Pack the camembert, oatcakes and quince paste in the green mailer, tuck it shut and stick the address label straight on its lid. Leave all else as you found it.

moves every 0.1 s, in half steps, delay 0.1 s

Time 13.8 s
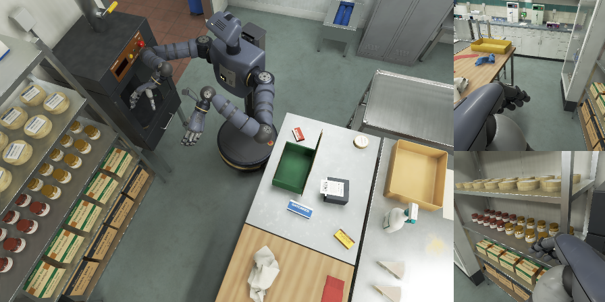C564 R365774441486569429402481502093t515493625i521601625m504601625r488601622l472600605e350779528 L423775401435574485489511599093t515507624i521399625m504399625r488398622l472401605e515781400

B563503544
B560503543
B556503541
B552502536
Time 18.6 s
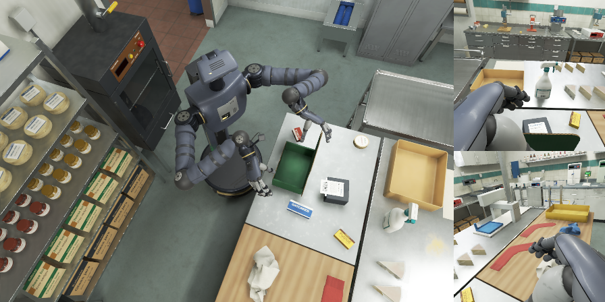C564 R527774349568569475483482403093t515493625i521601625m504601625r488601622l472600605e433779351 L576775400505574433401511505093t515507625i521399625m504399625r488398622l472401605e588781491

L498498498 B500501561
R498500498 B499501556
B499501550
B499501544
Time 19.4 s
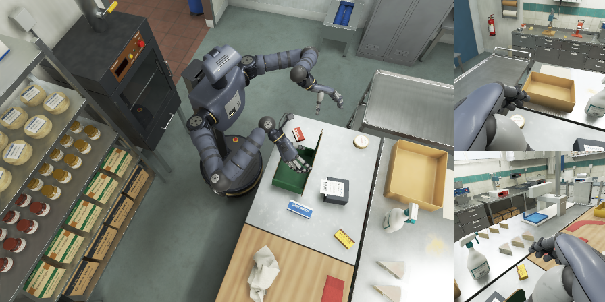C564 R560775373572569494509482402093t515493625i521601625m504601625r488601622l472600605e468779350 L593775435522574437403511478093t515507625i521399625m504399625r488398622l472401605e582781526

R494498496 L496498496 B500501508
R496498498 L498500498
hold
hold
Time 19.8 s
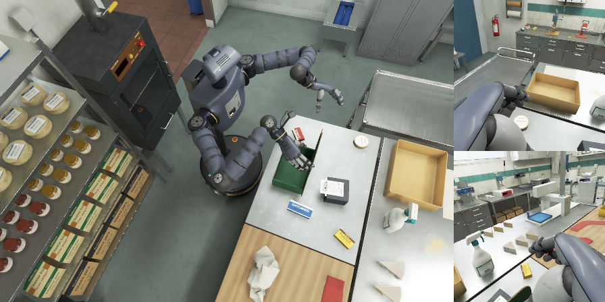C564 R560774374572569495510482402093t515493625i521601625m504601625r488601622l472600605e470779350 L593775436523574437403511477093t515507625i521399625m504399625r488398622l472401605e581781527

hold
R500500502
hold
hold
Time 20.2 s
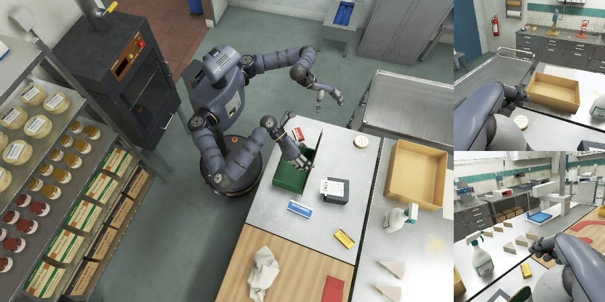C564 R560774374572569495510482402093t515493625i521601625m504601625r488601622l472600605e470779350 L593775436523574437403511477093t515507625i521399625m504399625r488398622l472401605e581781527

R504502496514496501500 L514512501504502502500i500499500l500498499 B500500500
R508506492530490504500r500499500l500501500 L530526502506506504500t500502499i500498500m500498500r500498500l500497498
R507512486551476511500t500505501i500497501m500498500 L554546503512510505500
R503518484567458516500t500501500i500499500r500499500 L574564504516514507500t500503499i500498500m500497500r500497500l500497498
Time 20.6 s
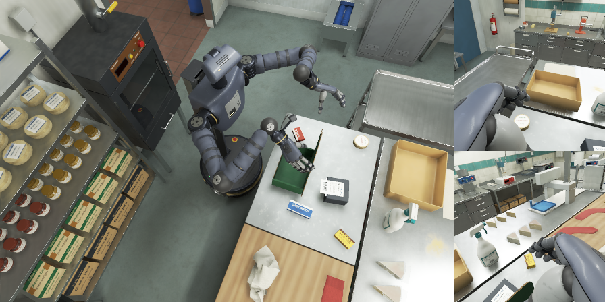C564 R561776373569571516519503402092t515494625i521600626m504600625r488601622l472600605e467783349 L599781436519578441402510482096t515508624i521397625m504398625r488397622l473401605e581784530

R491518486565440513500t500508502i500495501m500498500r500499500 L586574503518516507500
R477516489552426505500t500500499i500499499r500498500 L586578501518516507500t500502500i500499500m500498500r500498500l499495498
R463516490532422494500t500508501i500497501m500497500l500499501 L584580501518514507500i500498499e500520506
R459518490515424483500t500497499i500500499m500498500r500498500l500501500 L584582499518514507500t500501500m500498500r500499500l499496498
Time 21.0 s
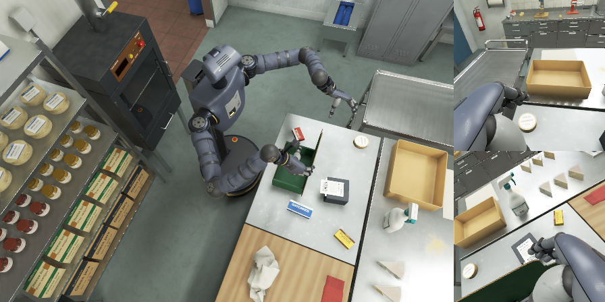C564 R556779373542557570562539431084t515499625i521597626m504598625r488599622l472600605e458794346 L618798437507587451400505494096t515511623i521396625m504395625r488395622l472398603e581790534

R459526488501430474500t500503500i500497500m500497500l500497501 L582580500516514507500m500499500
R461532488490434468500t500514501i500491500m500495500r500497500l500497502 L580584498514512505500
R461540486480438463500t500501500i500499500m500499500r500498500 L578588500510508503500
R463548486474442459500t500511500i500494500m500495500r500497500l500498501 L576590502508506504500
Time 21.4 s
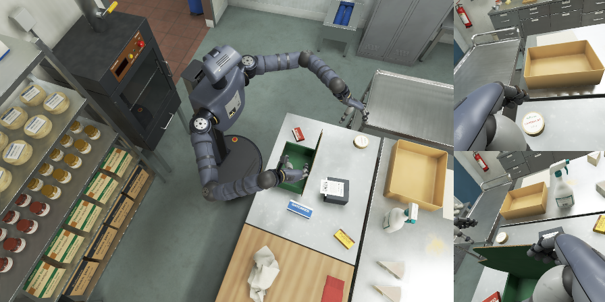C564 R547786371516556581594518470070t515507626i521590626m504594625r488596622l472597606e452805346 L635816437499592460400501504096t515512623i521395624m504395625r487394622l472396602e581796530

R467556486470446456500t500492498i500503499m499500500l501500500 L572590504
R471562486465450454500t500501500i500498500m500497500r500498500l500498501 L570590506e499528478
R477570485461452452500t500492499i500504500m500501500 L571592508500500498500e499526474
R479576485457454450500t500496499i500502500l500498501 L567588508
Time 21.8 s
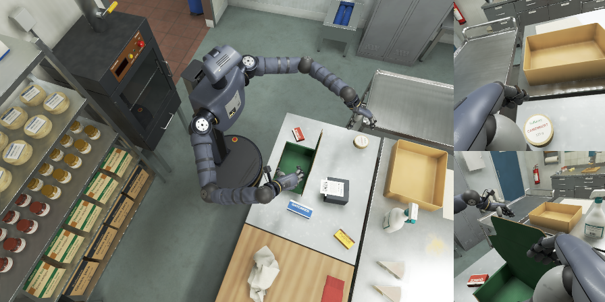C564 R540800367508571570598482507073t515504625i521591626m504592625r488594622l472595607e449814348 L651836439497593463400499506096t515512623i521395624m504395625r487394622l472396602e581802524

R485584485455458450500 L552572505
R489590483451460451500e481538513 L538550504
R493598482445460451500e481536513 L520524501
R497604482441462453500e481536515 L506508500
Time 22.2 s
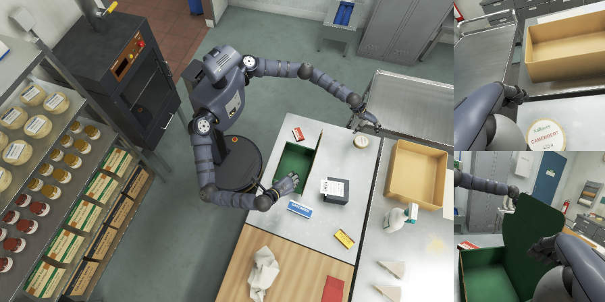C564 R538820362520588544579459546078t515500624i521593626m504593625r488594622l472595607e445823351 L659848440498593462400500506096t515512623i521395624m504395625r487394622l472396602e580806519

R501610480438464457500
R505614474434466462500 L500498500500500500500
R508614468434472468500 L500500498
R508604466437478475500
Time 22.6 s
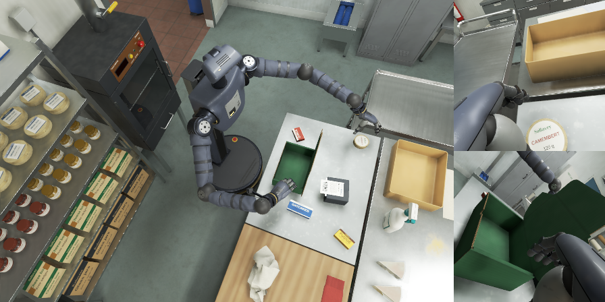C564 R540844355539592508553471580078t515500624i521593626m504593625r488594622l472595607e441831354 L659848440498593462400500506096t515512623i521395624m504395625r487394622l472396602e580806518

R504578472451486485500
R503548480468492492500
R501522490
hold
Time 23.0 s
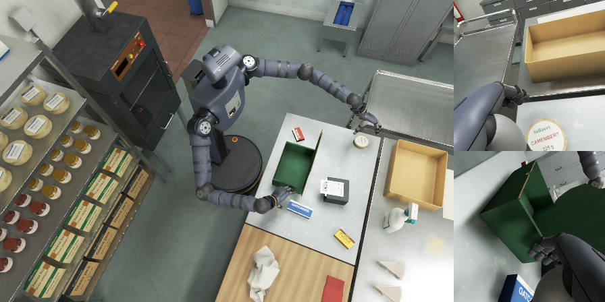C564 R541856350546588488545489589078t515500624i521593626m504593625r488594622l472595607e438833356 L659848440498593462400500506096t515512623i521395624m504395625r487394622l472396602e580806518

hold
hold
R510508495498500500500t500501500i500499500r500499500
R519520489i500501500r500498500l500499500
R529530484t500506501i500498500m500498500
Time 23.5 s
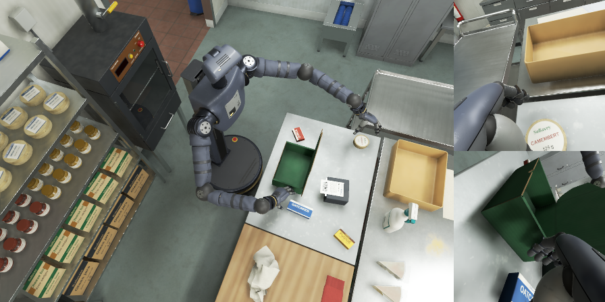C564 R542858349546588487545490589077t515501624i521593626m504593625r488594622l472595607e441834356 L659848440498593462400500506096t515512623i521395624m504395625r487394622l472396602e580806518

R537536482t500502500l500499500
R539534480t500505500m500499500
R539528480t500499500i500499500m500499500r500499500l500499501
R539520482
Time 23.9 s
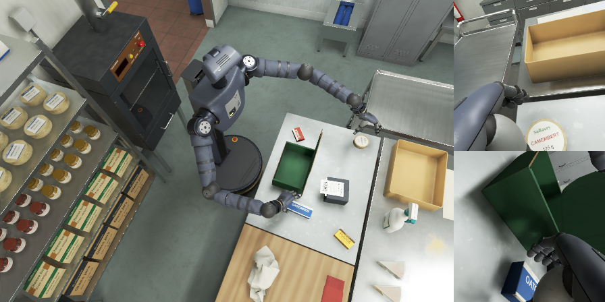C564 R550865345546588487545490589072t515505625i521591626m504591625r488592622l472593607e450835358 L659848439498593462400500506096t515512623i521395624m504395625r487394622l472396602e580806518

R537514484t500503500i500497500m500496500r500496500l500493502
R533508486t500503500i500496500m500495500r500495500l500495501
R525504489i500496500m500495500r500495500l500495501
R514502493t500503500i500496500m500496500r500496500l500499500
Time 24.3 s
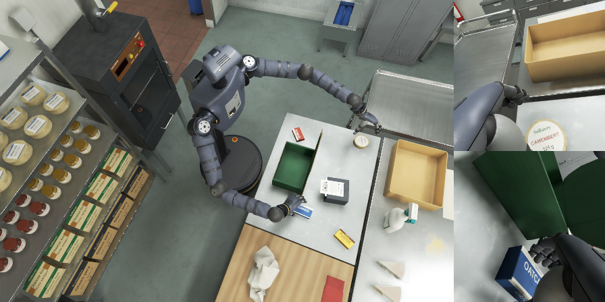C564 R558868341546588487545490589067t515506625i521588626m504587625r488588621l472587609e459833359 L659848439498593462400500506096t515512623i521395624m504395625r487394622l472396602e580806518

Ri500499500m500499500
Rt500508500i500497500m500499500
Rt500503500i500495500m500495500r500495500l500496500
Rt500504500
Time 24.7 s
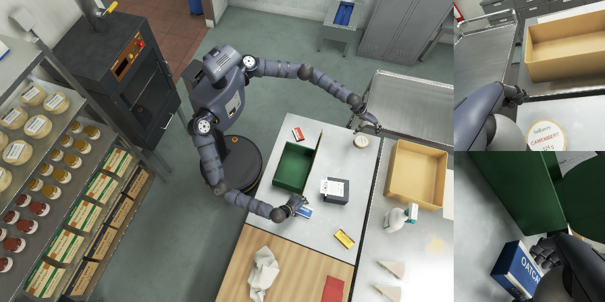C564 R559868341546588487545490589059t515511625i521585626m504585625r488585621l472586609e460833359 L659848440498593462400500506096t515512623i521395624m504395625r487394622l472396602e580806518

Rt500503500i500495500m500495500r500495500l500496500
R500500500i500495500m500499500r500495500l500496500
Rt500499500i500495500r500495500l500496500
Rt500502500i500499500m500499500r500499500l500496500
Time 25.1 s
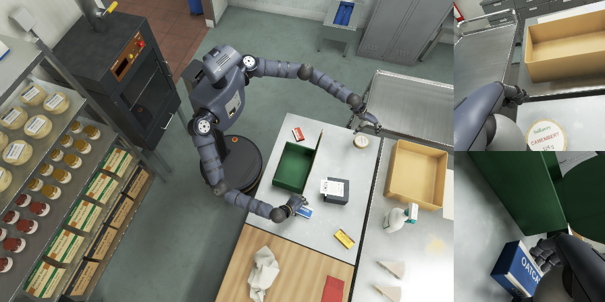C564 R559868341546588487545490589053t515512625i521579626m504581625r488579622l472580609e460833359 L659848440498593462400500506096t515512623i521395624m504395625r487394622l472396602e580806518

Rt500509499i500497499m500497499
Rt501517498i500495499m500496499r500499500
R498498500t501517498i500493499m500496499
R494490498t501517498i500491499m500494499l500498500
R486480497i500490499m500493499l500497500
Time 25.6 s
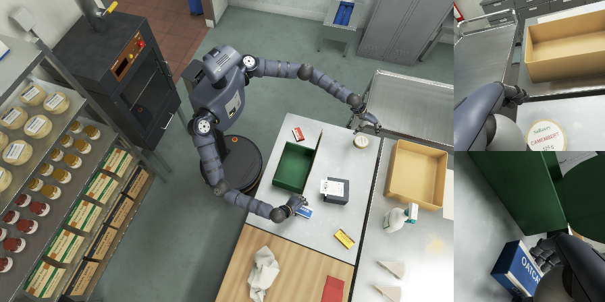C564 R559868341546588487545490589051t515514624i521579625m504580625r488579622l472577609e459833359 L659848439498593462400500506096t515512623i521395624m504395625r487394622l472396602e580806518

R472474498500500498500
R460472502m500494499r500498500
R454474508
R457476512r500498500e451496487
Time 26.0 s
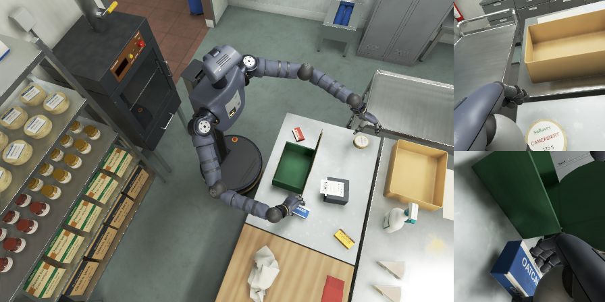C564 R552862341546588487545490589050t515514625i521579625m504579625r488577622l472575609e451833357 L659848439498593462400500506096t515512623i521395624m504395625r487394622l472396602e580806518

R465482512
R474486509
R486492507r500498500
hold
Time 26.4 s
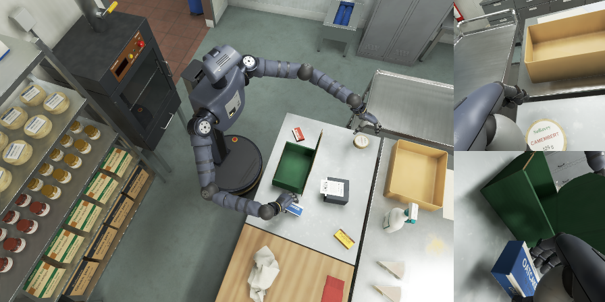C564 R545859343546588487545490589050t515514625i521579625m504579625r488576622l472575609e444833356 L659848439498593462400500506096t515512623i521395624m504395625r487394622l472396602e580806518

hold
Rr500498499
hold
hold
R495486510
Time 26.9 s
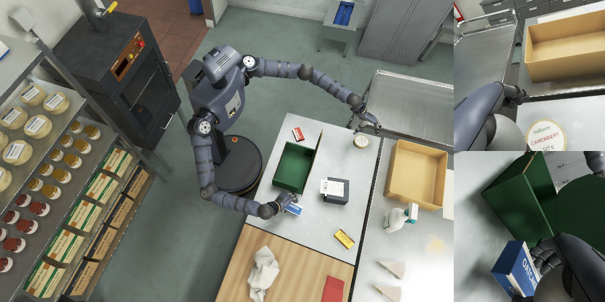C564 R545859343546588487545490589050t515514625i521579625m504579625r488572621l472575609e444833356 L659848439498593462400500506096t515512623i521395624m504395625r487394622l472396602e580806518

R489472523498498500500
R480452539498498498500
R475436553496498498500
R478430565496498498500
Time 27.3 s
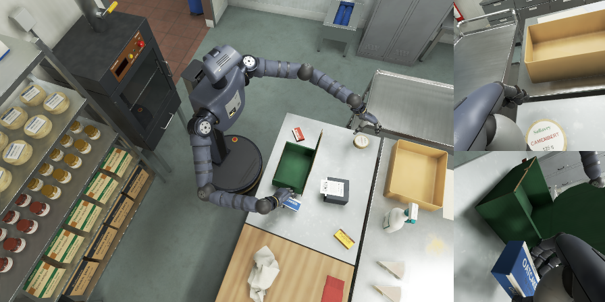C564 R541850351547587485544491590050t515514625i521579625m504579625r488572621l472575609e439831354 L659848439498593462400500506096t515512623i521395624m504395625r487394622l472396602e580806518

R484434571496496498500
R498442576498496498500
R511450584498496498500
R521458587
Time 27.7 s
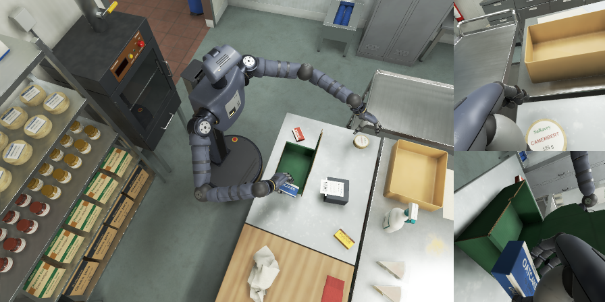C564 R541837367549586484541493591050t515514625i521579625m504579625r488572621l472575609e439829353 L659848439498593462400500506096t515512623i521395624m504395625r487394622l472396602e580806518

R529468589498498498500
R535478590498498498500
R539488590496496498500t499516497
R541498590496496498500
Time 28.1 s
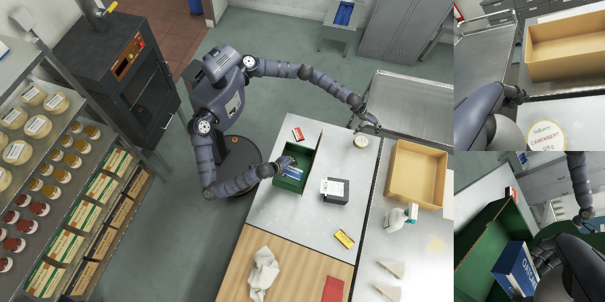C564 R548832387550585483540495592050t515514625i521579625m504579625r488572621l472575609e452830355 L659848439498593462400500506096t515512623i521395624m504395625r487394622l472396602e580806518

R541506590496496496500
R541512586496496496500
R540520576496496496500
R530528544
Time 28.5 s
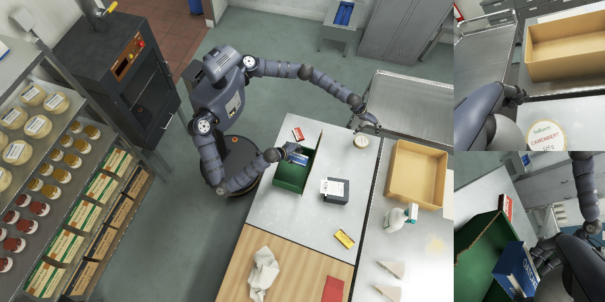C564 R558835405552584481537498593050t514514624i521579625m504579625r488572621l472575609e465833361 L659848440498593462400500506096t515512623i521395624m504395625r487394622l472396602e580806518

R517530513498498500500
R506520498
Rt501516498
hold
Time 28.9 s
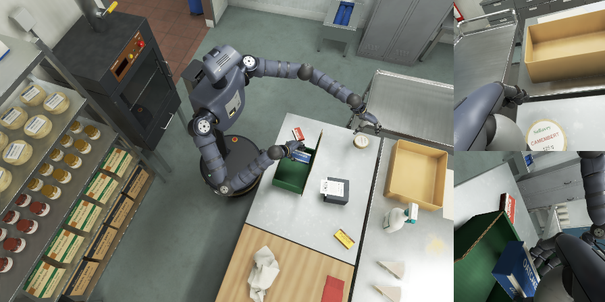C564 R560839406552584481537499593050t514514624i521579625m504579625r488572621l472575609e466835363 L659848439498593462400500506096t515512623i521395624m504395625r487394622l472396602e580806518

hold
R500512500
R498530500
R498552500
